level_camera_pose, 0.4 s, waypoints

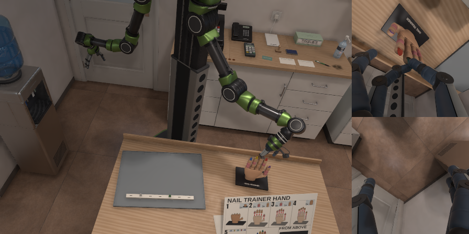R -529 1213 1739, 0 100 0, -72 0 -69, 126, tips 0 -75 146, 12 74 147, -12 74 147. L 515 1098 831, -14 99 8, -86 -9 -50, 24, tips 0 6 144, 12 -66 147, -12 -4 144. Base. Camera 2182, 4 71 70, 100 -6 0
R368803685500600500428500431126t500500500i500500500m500500500 L629774458486599508414491450024t500500500i500500500m500500500 B500500500

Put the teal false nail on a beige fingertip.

R367803685 L629774458480598507415485450009t500497499m500504498
